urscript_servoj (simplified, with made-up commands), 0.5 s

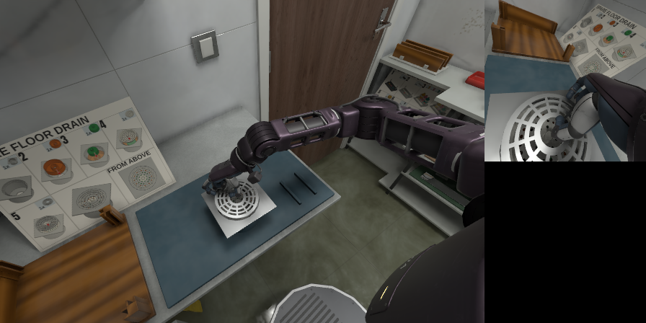R joints 65 27 -77 102 60 -54 35, 479 73 1001, -15 22 -96, 73 68 4, 22, tips 14 16 92, 14 62 92, 5 38 53, -8 36 47, -18 35 42. Torso joints 761. Base. Camera 182 183 1512, 54 -34 -77, -61 -78 -9
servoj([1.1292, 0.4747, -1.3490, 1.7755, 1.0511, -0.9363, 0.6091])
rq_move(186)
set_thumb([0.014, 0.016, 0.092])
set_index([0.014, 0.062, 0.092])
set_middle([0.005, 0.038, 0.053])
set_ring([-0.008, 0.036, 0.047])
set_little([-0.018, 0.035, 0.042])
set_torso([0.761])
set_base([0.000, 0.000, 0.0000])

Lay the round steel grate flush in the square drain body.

servoj([1.1123, 0.4668, -1.3524, 1.7340, 1.0897, -0.9206, 0.5765])
rq_move(233)
set_thumb([0.015, 0.033, 0.085])
set_index([0.016, 0.047, 0.086])
set_middle([0.005, 0.038, 0.052])
set_ring([-0.009, 0.036, 0.046])
set_base([0.000, 0.000, 0.0002])
